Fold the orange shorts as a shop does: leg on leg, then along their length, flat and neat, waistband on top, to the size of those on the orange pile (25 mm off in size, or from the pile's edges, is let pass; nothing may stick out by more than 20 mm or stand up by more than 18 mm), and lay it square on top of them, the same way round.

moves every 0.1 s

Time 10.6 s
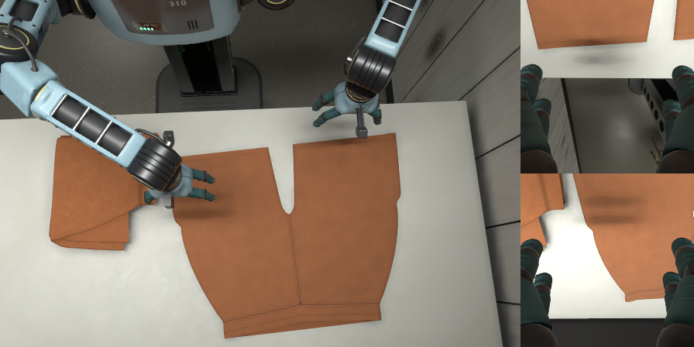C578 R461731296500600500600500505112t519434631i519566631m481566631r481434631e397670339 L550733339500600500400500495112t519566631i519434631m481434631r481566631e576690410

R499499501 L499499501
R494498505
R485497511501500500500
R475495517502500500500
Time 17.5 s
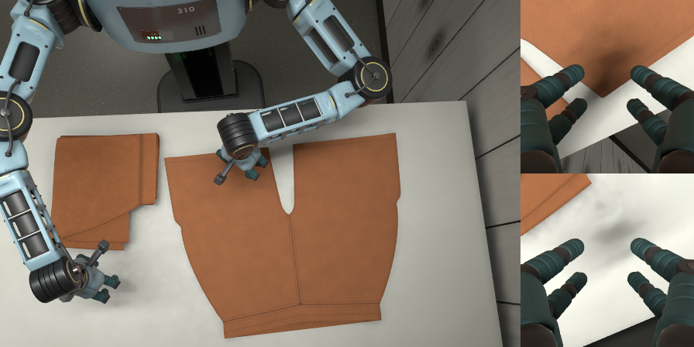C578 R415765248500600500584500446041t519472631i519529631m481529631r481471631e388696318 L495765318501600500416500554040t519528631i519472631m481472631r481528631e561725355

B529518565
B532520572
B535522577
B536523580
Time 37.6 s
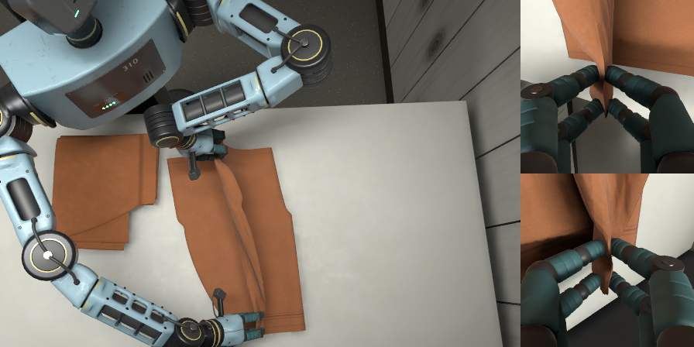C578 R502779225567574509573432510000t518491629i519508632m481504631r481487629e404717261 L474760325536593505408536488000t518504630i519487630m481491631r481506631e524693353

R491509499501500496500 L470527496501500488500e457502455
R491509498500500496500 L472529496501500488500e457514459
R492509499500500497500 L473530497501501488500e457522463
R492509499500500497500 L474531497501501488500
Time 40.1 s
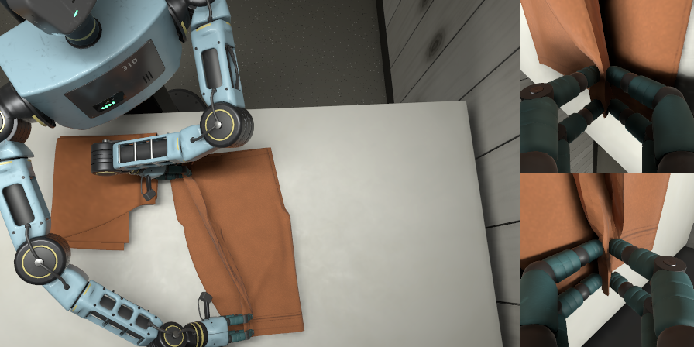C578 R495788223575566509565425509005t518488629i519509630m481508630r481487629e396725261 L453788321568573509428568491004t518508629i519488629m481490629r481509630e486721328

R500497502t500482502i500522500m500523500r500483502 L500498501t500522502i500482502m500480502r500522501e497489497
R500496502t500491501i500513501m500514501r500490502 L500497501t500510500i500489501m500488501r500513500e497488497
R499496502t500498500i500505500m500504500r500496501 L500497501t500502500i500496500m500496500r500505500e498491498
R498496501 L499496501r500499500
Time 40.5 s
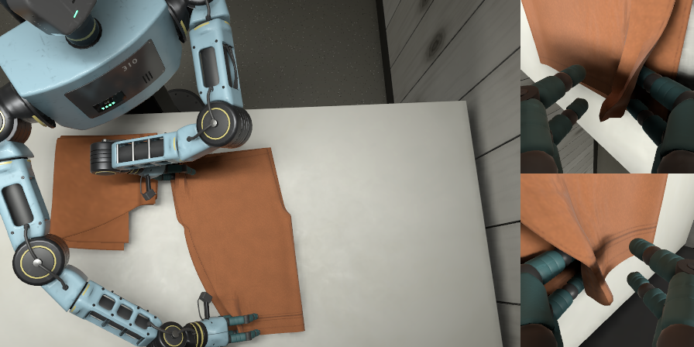C578 R495787223575566509565425509039t518473631i519528631m481528631r481473631e396725260 L453787321568573509428568491039t518528631i519473631m481473631r481528631e485717327

R496496501i500499500 L497496501i500503500m500503500r500497500
R495496501 L494497501t500495499i500508498m500509498r500492498
R492495501r500501500 L492496500t500493498i500512497m500512497r500489497
R490495501 L490496500t500495499i500508499m500508499r500493499
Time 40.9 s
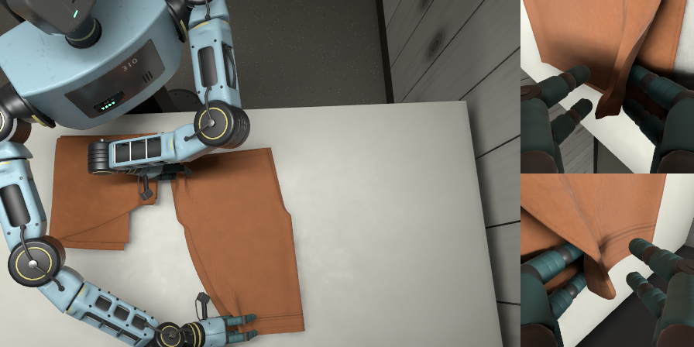C578 R494786222575566509565425509038t518473631i519527631m481527631r481473631e394724259 L451786320568573509428568491028t518523630i519479630m481479630r481522630e483717327

R487494500 L488495500i500503500m500503500r500497500
R486493500 L486494500500500501500
R484491499500500501500 L484491500499500503500t500503501i500494502m500493502r500506502
R483488500500500502500 L484488499499500504500t500505501i500491501m500491501r500508501e497502500
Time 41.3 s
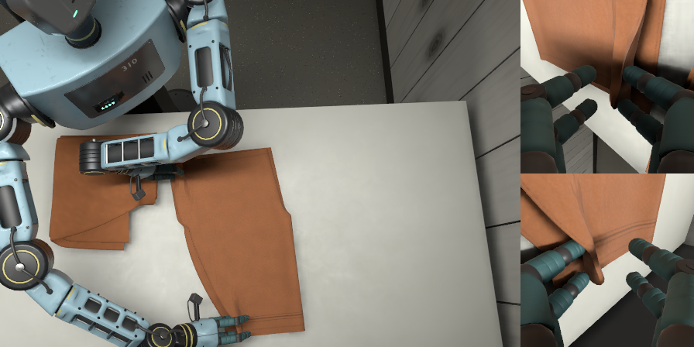C578 R489785222574566509566425509038t518473631i519527631m481527631r481473631e388722258 L447784320567574509427568491024t518522630i519482630m481482630r481519630e480717327

R483484501500500504500 L484484497499500506500t500505501i500492501e498496499
R484480504500500505500 L485481495499500508500e502488499
R486475506499499507500 L488477493499500510500e504477498
R488472508499499507500 L491473493498500512500e510469499
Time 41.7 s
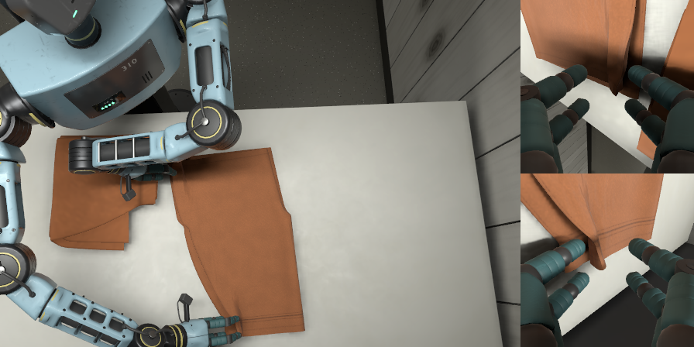C578 R484779222571570509569428509038t518473631i519527631m481527631r481473631e383716256 L441778318561579508422561490036t518526631i519474631m481474631r481526631e480714326

R491469510499499509500 L495470492498500514500
R495467510499500509500 L498467492498500515500
R499466511499500510500 L502466492498500516500e528462508
R502466511499500511500 L505466492498500517500e531463511
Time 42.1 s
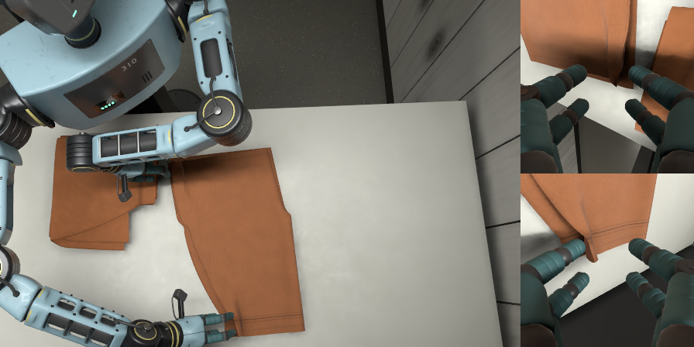C578 R481769225564576508576436510038t518473631i519527631m481527631r481473631e381706255 L440768315547588506412547489036t518526631i519474631m481474631r481526631e487704327

R504467511499500511500 L507467492498500516500e531466513
R506469512499500510500 L509470493498500515500e531473515
R505477509499500507500 L508478495499500511500e524479513
L505487498
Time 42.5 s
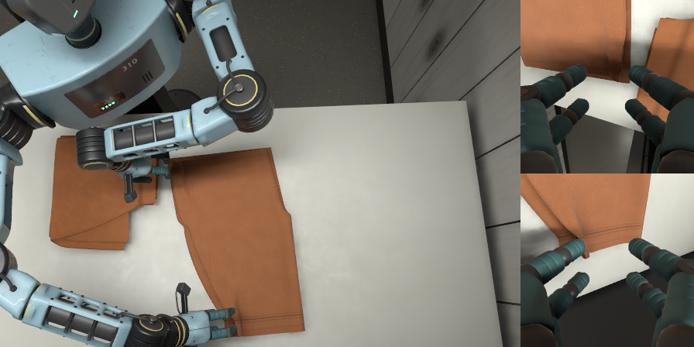C578 R483759228555583507583445510038t518473631i519527631m481527631r481473631e384697256 L442758312531595503406531488036t518526631i519474631m481474631r481526631e497693332

hold
R500498501
hold
hold
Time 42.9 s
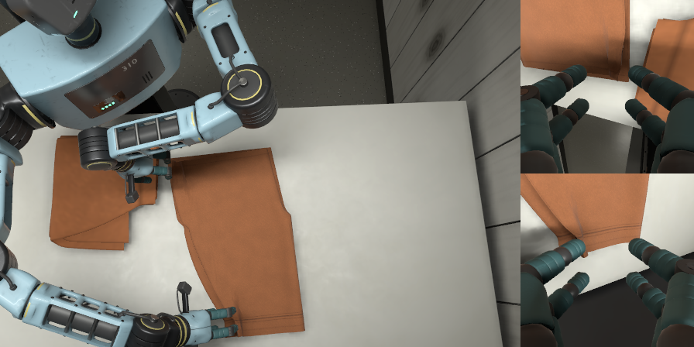C578 R483758228554584507583446511038t518473631i519527631m481527631r481473631e385697256 L442757312529596504405529488036t518526631i519474631m481474631r481526631e498692333

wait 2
R501499502
hold
R501499503
hold
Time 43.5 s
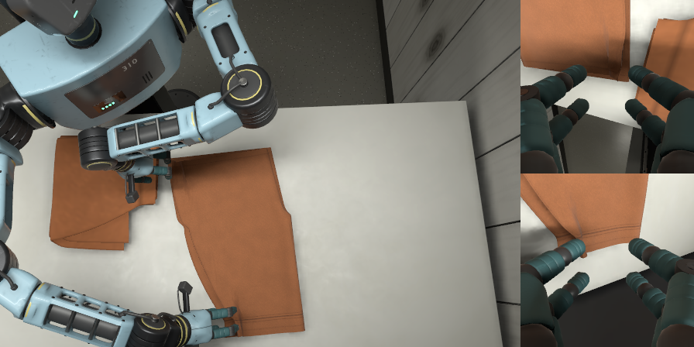C578 R483758228554584507583446511038t518473631i519527631m481527631r481473631e385697256 L442757312529596504405529488036t518526631i519474631m481474631r481526631e498692333

hold
hold
hold
Re501506499
Re499513498
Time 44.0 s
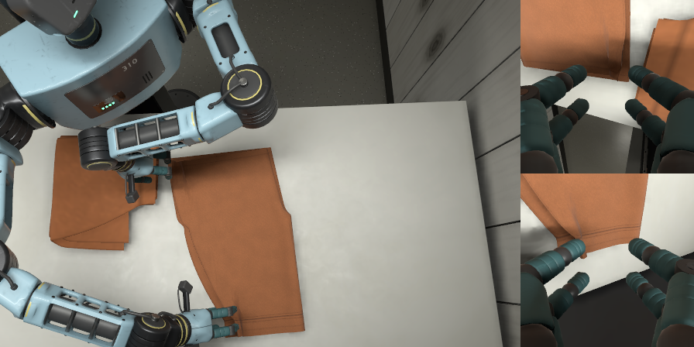C578 R483758229554584507583446511038t518473631i519527631m481527631r481473631e385697256 L442757312529596504405529488036t518526631i519474631m481474631r481526631e498692333

Re499519497
R500500501t500504500i500495500m500495500r500505500e498520498 Lt500495500i500504500m500504500r500496500
R502503499497501502500t500505500e504515499 L502504503499500501500
R505507498493502504500i500495500m500495500r500505500 L505508505499500503500t500495500i500505500m500504500r500496500
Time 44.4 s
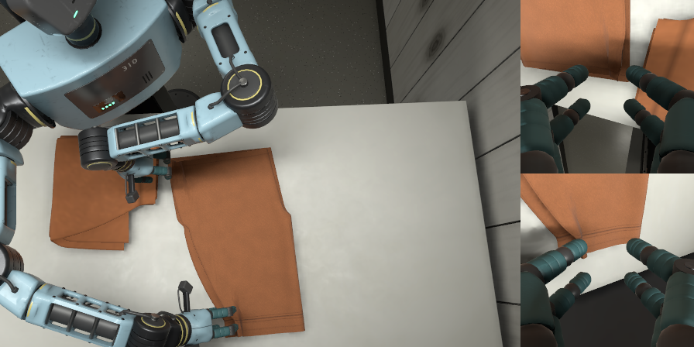C578 R483758229554584507583446511034t518475631i519525631m481525631r481475631e384702255 L442757312529596504405529488032t518524631i519475631m481475631r481525631e498692333

R509511497489503507500t500505500i500495500m500495500r500505500 L508513507499500505500t500495500i500504500m500504500r500496500
R512514497486504508500t500505500i500495500m500495500r500505500 L510517508499499506500t500495500i500504500m500504500r500496500
R513516496484504510500t500505500i500495500m500495500r500505500 L512520509499499506500t500495500i500504500m500504500r500496500
R514518494483505511500t500505500i500495500m500495500r500505500 L512521509499500506500t500495500i500504500m500504500r500496500
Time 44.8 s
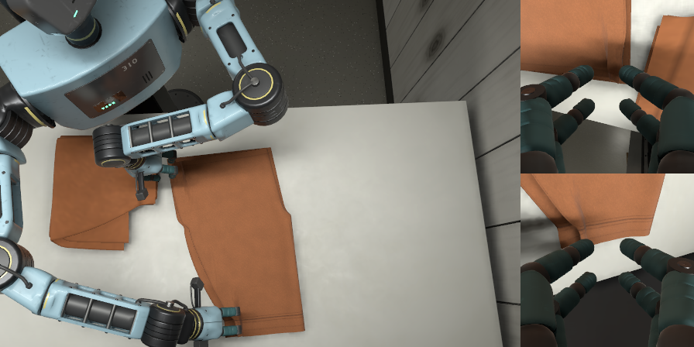C578 R487763227546588493588455515021t518482631i519518631m481519631r481482631e390701256 L445763314523597503404523487020t518517631i519481631m481480631r481520631e504695335

R514519493481505512500t500505500i500495500m500495500r500505500 L512523510500500507500t500495500i500504500m500504500r500496500
R515520493480505512500t500505500i500495500m500495500r500505500 L513523510499500508500t500495500i500504500m500504500r500496500
R517520495479504512500t500505500i500495500m500495500r500505500e535519512 L514524510499500508500t500496500i500504500m500504500r500496500
R518520495479504512500t500502500i500498500m500497500r500502500 L514524510499500508500t500497500i500504500m500504500r500496500
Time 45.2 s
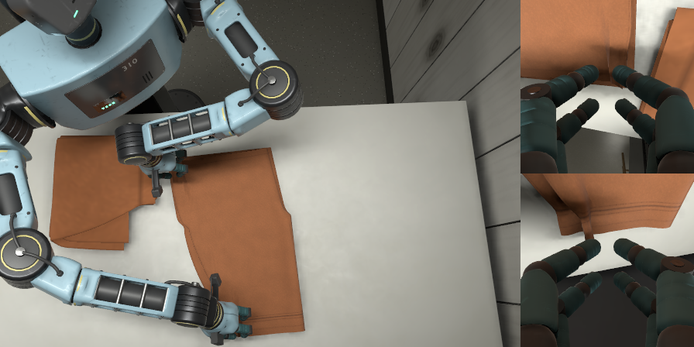C578 R491769223533590471594471518009t518487631i519513631m481513631r481487631e401701260 L449770317515599502402515487010t518511631i519485631m481485631r481515631e512699339

R516521493480506512500t500506498i500491497m500491497r500510497e532560517 L513525510499500508500i500499500m500504500r500496500e516512513
R513521491480507512500t500502500i500498500m500498500r500502500e534557522 L513523509499500507500i500499500m500499500r500501500e523513517
R510522491482507511500t500506498i500490496m500490496r500511496e534550527 L512522509499500507500t500495498i500507498m500506498r500494498
R508521492483506510500t500499501i500502501m500502501r500498501e536529529 L511521509499500506500t501500500i500503500m500503500r500497500
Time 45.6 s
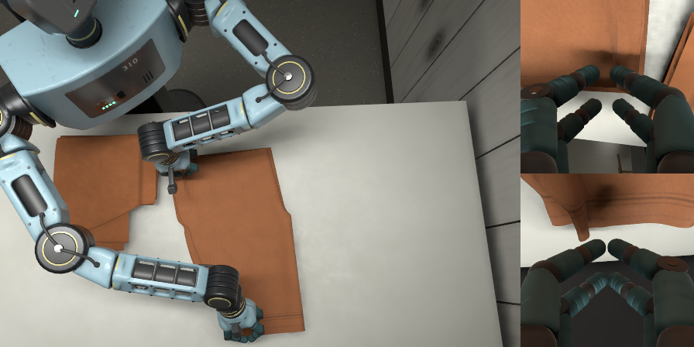C578 R496776220519585451598488517000t518492630i519508630m481508630r481493630e412718266 L453779320506600501401506487006t518509631i519487631m481487630r481513630e519704345

R510518496485505509500m500502501e536518533 L510518508499500506500t501500500m500501500r500499500
R508515497486504508500 L508516507499500505500t500496498i500507497m500507497r500493497
R505514498 L505515505t500501501i500501501m500500501r500500501
R500516499 L501516503t499497499i500504499m500504499r500496499
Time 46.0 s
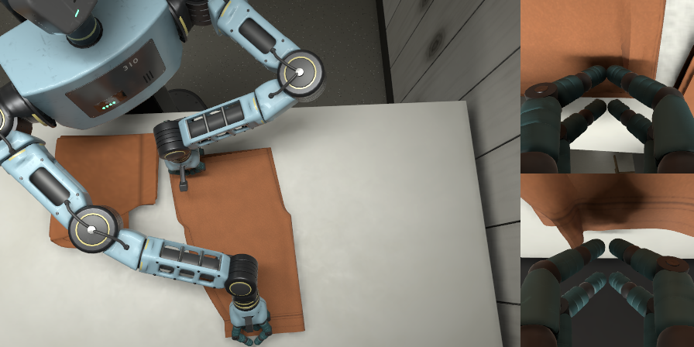C578 R500782218509578437599499513003t518491631i519510631m481509631r481491631e423722276 L456785322500600500401500487000t519507630i519492629m481492629r481508629e523708350

R495515500 L497515501t500503501i500498502m500498502r500502502
R492513500499500500500e497511501 L493513499
R489509500e491513495 L490509499
R488506500e488513493 L488507499
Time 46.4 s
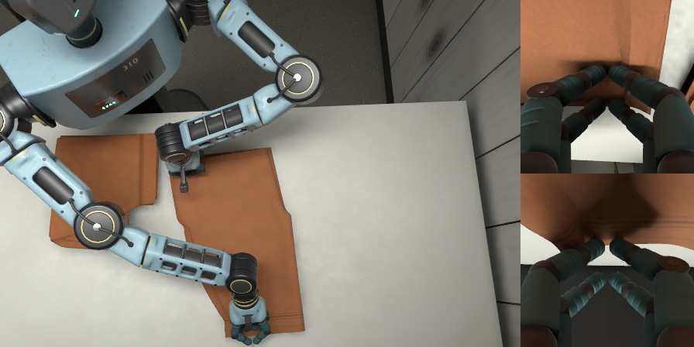C578 R498786218508576436599500513003t518490631i519510631m481509631r481491631e423726277 L455789322500600500401500487002t519509631i519490631m481491631r481509631e522710348

R488504499e487512493 L488505500
R488502499e489510493 L489504499
R491502500 L492503500
R494501500 L495502500
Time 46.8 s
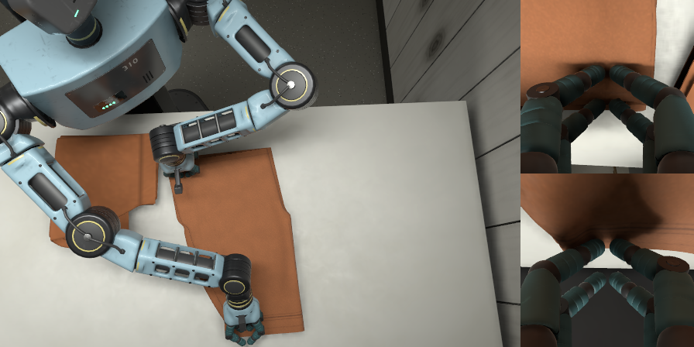C578 R495788217508576436599500513003t518490631i519510631m481509631r481491631e418729274 L452791321500600500401500487003t519509631i519490631m481491631r481509631e519712346

hold
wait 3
Lr500501500
R497499500 L499500500
hold
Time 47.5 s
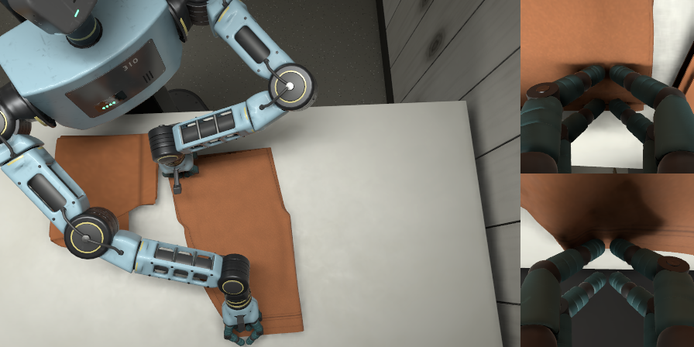C578 R494788217508576436599500513003t518491631i519510631m481509631r481491631e417729274 L451791321500600500401500487003t519509631i519490631m481491631r481509631e519712345

Ri500499500
R498499500t501499500i500499500 L499500500
Ri500499500 L499500500m500499500
Rt501499501i500499501 Lr500501501
hold
Ri500500501
R499500501t500490500i500509500m500509500r500491500 Lt500509500i500492499m500491500r500510500
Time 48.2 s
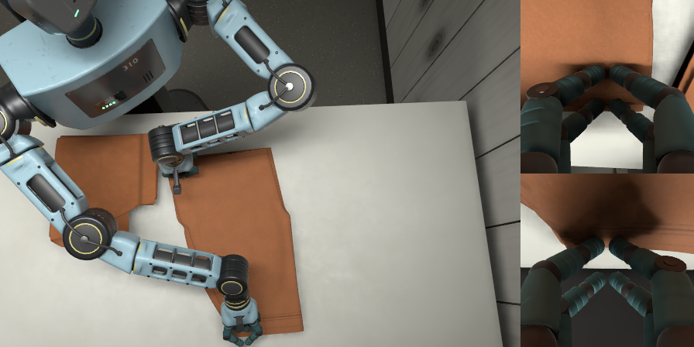C578 R494788217508576436599500513003t519490631i519509632m481509631r481491631e417730273 L451791321500600500401500487003t519509631i519490631m481490631r481510631e519712345

Rt499482499i500518499m500515500r500485500 L499501501t500515500i500486500m500482500r500519500
R499501501t499480499i500520499 Lm500480499r500521499
Rt499484499i500517499 Li500491500m500483499r500517499
R499501501t500490499i500512499 L500501500i500494500m500489499r500512499
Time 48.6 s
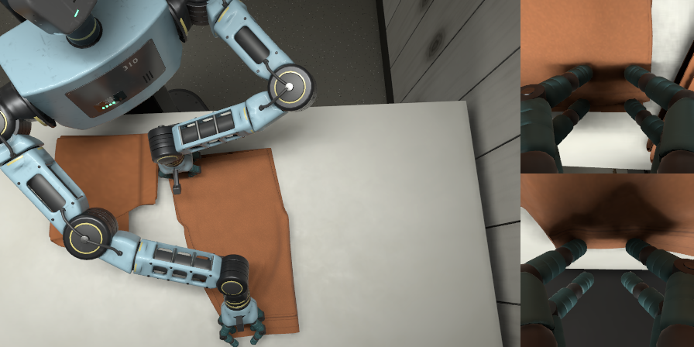C578 R494788217508576436599500513034t519474630i519524631m481522631r481478631e417730273 L451791321500600500401500487027t519523631i519479631m481475631r481526631e519712345

Rt500492500 L500501500r500505500
Rt500507500i500488498m500487497r500513497 Lt500498500i500504499m500501500r500497500
Rt500519496i500470492m500474490r500527490 L499501501t500490497i500516495m500516497r500483497
R498501501t500528491i500459483m500464481r500536481 Lt500482494i500528489m500530492r500470491
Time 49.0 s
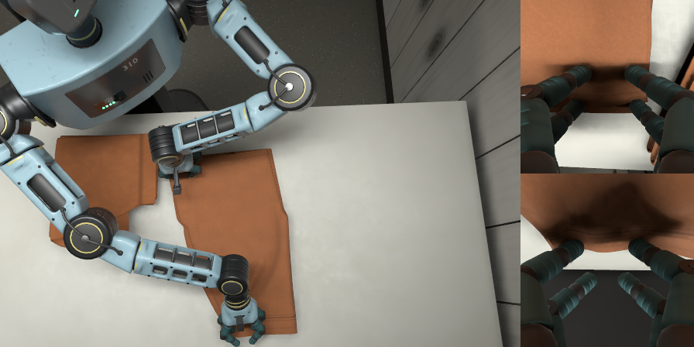C578 R494789217508576436599500513038t518472630i519527630m481519630r481481630e417730274 L451792321500600500401500487029t519523631i519478631m481469630r481531630e519712345

Rt500522492i500468485m500472485r500528484 L499502501t500480492i500531485m500534488r500466487
R499501501t500509498i500488496m500486495r500514494 Lt500488497i500517493m500520494r500481494
Rt500500503i500502504m500493499r500507499 Lt500496501i500504501m500503501r500497501
R500501501t500498503i500505505m500497501r500504501 Lt500499502i500499503m500496504r500504504
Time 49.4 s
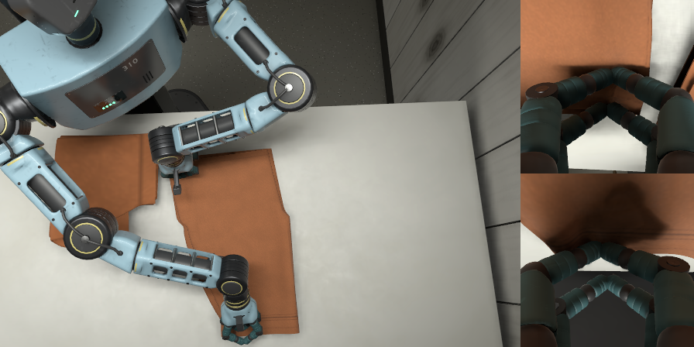C578 R494789217508576436599500513000t518490626i519502624m481506627r481494627e417730274 L451792321500600500401500487000t519509628i519498625m481494625r481506625e519713345

R499501501t500497503i500506505m500499501r500502501 L500501501i500499503m500495504r500505504
R499502500i500506504m500500501r500501501 Lt500500501i500498502m500494503r500506503
Rt500497502i500507504m500500501r500500501 L500502500i500498502
Rm500501501r500499501 Lt500501501i500497502m500495502r500505502
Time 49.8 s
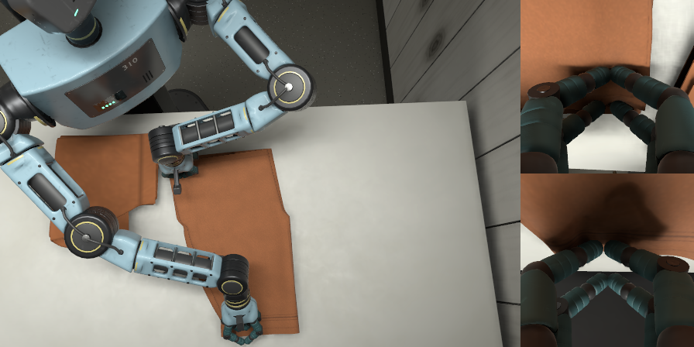C578 R494789217508576436599500513000t518489628i519505627m481508629r481493629e418730274 L451792321500600499401500487000t519509629i519495628m481490628r481511628e519713345

Rt500496502i500506503m500501501 Li500497502m500495502
R499502500i500506503m500501501r500499501 Lt500502501i500497502m500494502r500504502
Ri500507503 Li500497502r500504502
Rr500499501
Lm500495502r500504501
hold
Li500496501m500495502
L500501500
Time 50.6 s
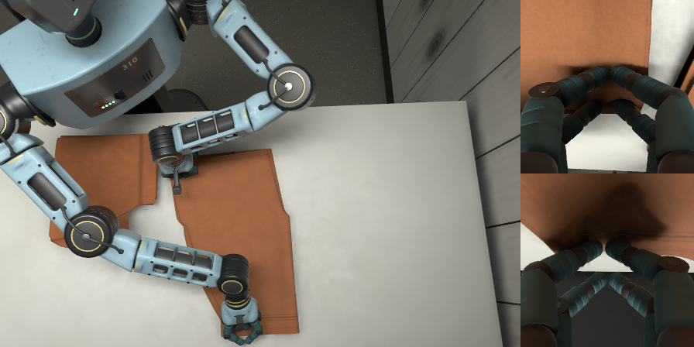C578 R494789217508576436599500513001t518489629i519506628m481509630r481491631e418730274 L451792321500600500401500487000t519509629i519494629m481488629r481514630e519713345

R499501499m500501501
hold
L500502500t500502502i500497502r500503501
hold
R498502500
Lt500502501i500498501m500496502r500502501
L500502501r500501501
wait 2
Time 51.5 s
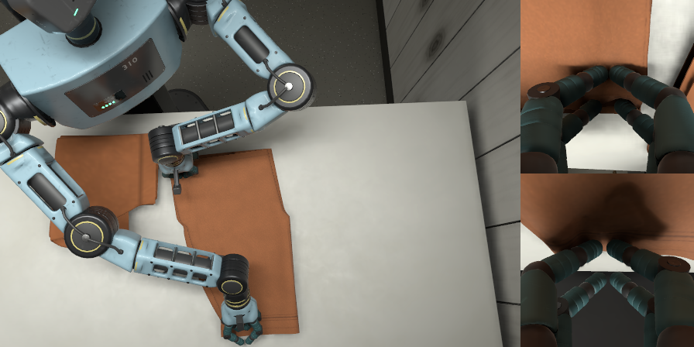C578 R494789217508576436599500513003t518488629i519507628m481510631r481491631e417730274 L451792321500600499401500487000t519509630i519493630m481487629r481515630e519713345

L500501500
Li500499501
R499501499 L500502500
Lm500497501
Lt500501501
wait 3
R498500500 L500500501m500498501
R498497500 L500498501
R498494500 L500494501t500501500
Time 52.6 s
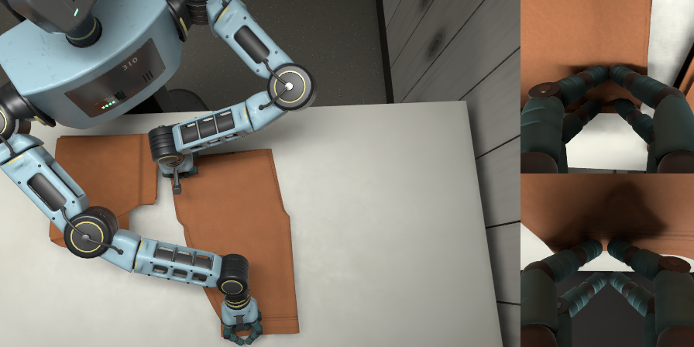C578 R494789217508577436599500513004t518488629i519508629m481510631r481491631e417730274 L451792321500600500401500487000t519509631i519493630m481486630r481515631e519713345

R499490500 L499491500
R499485500 L499486500r500500501
R499482501500500500500t500499501 L499482500
R496481506503498501500 L501482499500499500500t500507500i500490500m500498500r500501500
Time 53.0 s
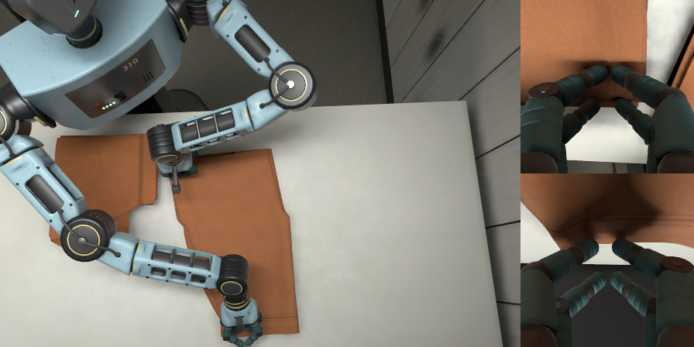C578 R494785217508576436599500513011t518485631i519512630m481510631r481491631e416728272 L451788321500600500401500487001t519510631i519492631m481485630r481516631e519711346

R493482511506496502500t500491501i500512501m500514500r500484501 L504484496500498500500t500514501i500483501m500491501r500508500
R490481517509494502500t500491500 L506484493500497500500m500491501
R487479520512492503500 L508483491500496500500t500508500i500490500r500507500
R485477524514491504500 L509480490501495500500
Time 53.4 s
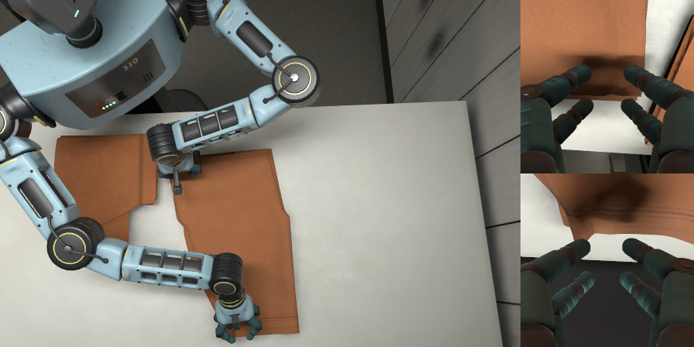C578 R491779222510582443598501519029t518477631i519522631m481522631r481478632e411726267 L453782319500600500401500484030t519523632i519477631m481477631r481523631e521708347

R484475526515490504500r500498499 L509479489501495500500
R484474527515490504500 L509478489500495500500
R485473527515490504500 L510478489500495500500
R485475526515490505500 L510479489500495500500
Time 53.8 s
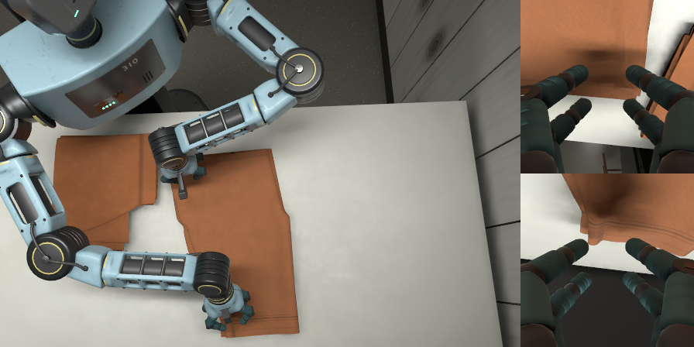C578 R486771230512590459595501530032t518476631i519524631m481524631r481476631e403724263 L456775315499600500402499478032t519524631i519476631m481476631r481524631e523704349

R486477525515491505500 L509480489500495499500
R487480522513492504500 L508483491500496499500
R490482518511493503500 L507485493500497500500
R493488513507495502500 L504490496500498500500
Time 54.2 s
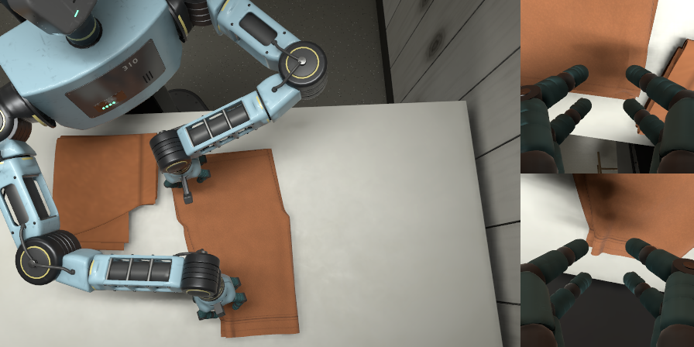C578 R482764238511596473592500539032t518476631i519524631m481524631r481476631e400722261 L459769312500600500404500474032t519524631i519475631m481476631r481524631e523702350

L502495498
R498498503502499501500
hold
hold
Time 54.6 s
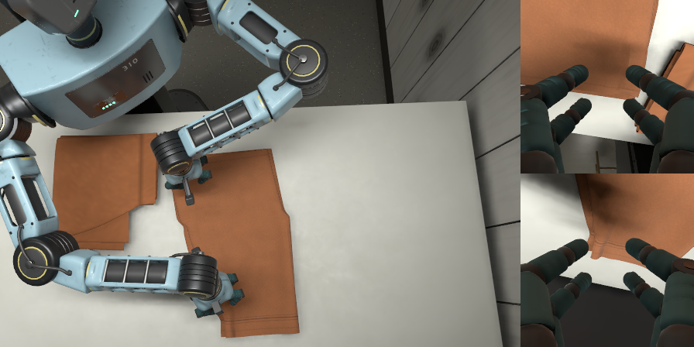C578 R481763239510597477591500542032t518476631i519524631m481524631r481476631e400721261 L460768311500600500404500472032t519524631i519475631m481476631r481524631e524701350

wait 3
R500500501
hold
hold
R500500503500497501500t500488500i500512500m500512500r500488500 L505500498500496500500t500512500i500489500m500488500r500512500
R499500504500494501500t500486500i500514500m500514500r500486500 L511500495500493500500t500514500i500486500m500486500r500514500
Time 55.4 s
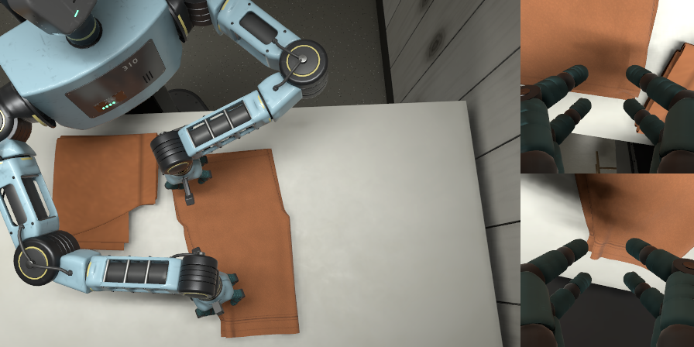C578 R481763239510597478591500542036t518474631i519526631m481526631r481474631e400721261 L460768311500600500404500472036t519526631i519474631m481474631r481526631e524701351

R498500506501491502500 L517500493500489500500i500488500
R497500507501489502500r500493500 L521500491500488500500
R496500510502488502500 L523500490500486500500
R496501512502487502500 L524500489500485500500m500498500
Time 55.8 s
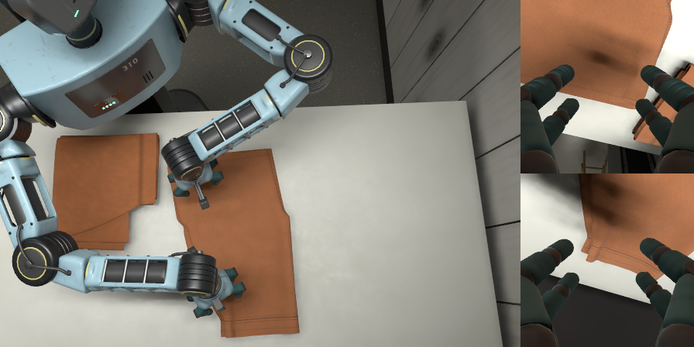C578 R480763241511597480585502552059t518462631i519537631m481537631r481463631e399721260 L466768308499600501409500460059t519538631i519463631m481463631r481538631e526701354

R495501513502485503500 L526500488500483499500
R494501515501484503500 L527500487500482499500
R493502516502483503500 L529500486499481499500
R493502518502483503500 L529499486499481500500
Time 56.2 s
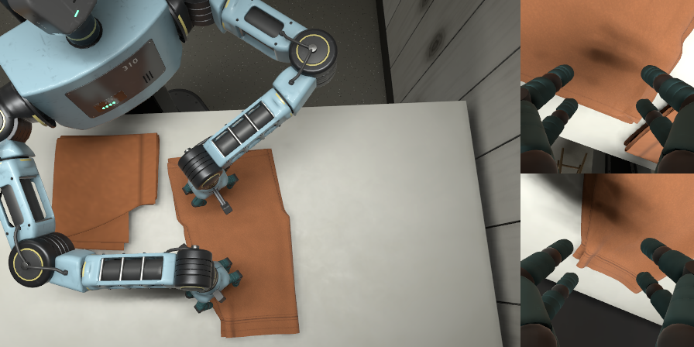C578 R479764246511598483575503566059t518462631i519538631m481538631r481462631e397722260 L475768303500600501418500442059t519538631i519462631m481462631r481538631e528702357

R493502520502483503500 L530499486499480500500
R492502521502482504500 L530500486500480500500
R492502522502482504500 L530500486500479499500
R491503522502481504500 L529500486500479499500
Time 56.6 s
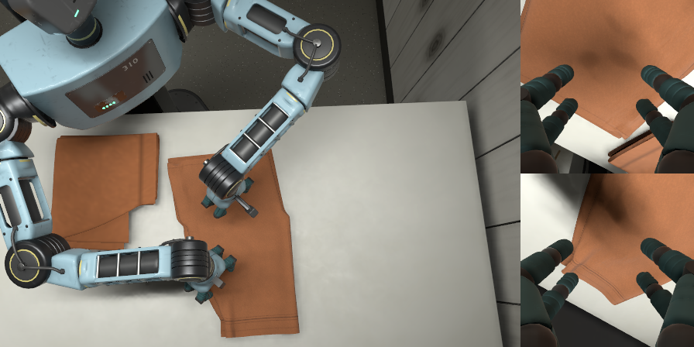C578 R477765251510599487562504579059t518462631i519538631m481538631r481462631e395722259 L484768299499600500432500427059t519538631i519462631m481462631r481538631e530702360

R491503523502481504500 L529500486500479499500e501498502
R491503524503481504500 L528500486499479499500
R491502525503481504500 L527499487499479499500
R491503525503481504500 L526499488499479500500
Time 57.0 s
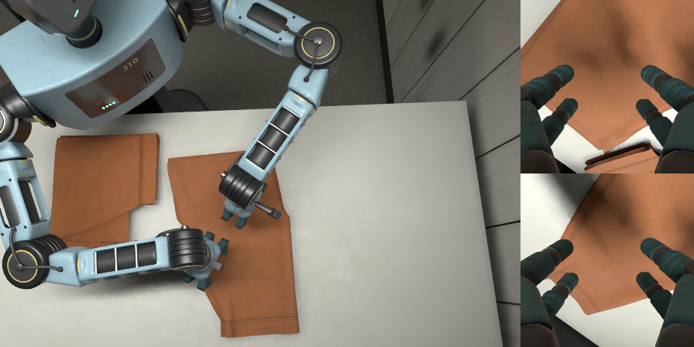C578 R474766260508599492540504591059t518462631i519538631m481538631r481462631e394723259 L495768294500600500454500411059t519538631i519462631m481462631r481538631e531702360

R491503525502482503500 L525500489500479500500
R491503525502482503500 L523500489500480500500
R491502524502483503500 L521500490500481499500
R491502524502483503500 L519499490500481499500
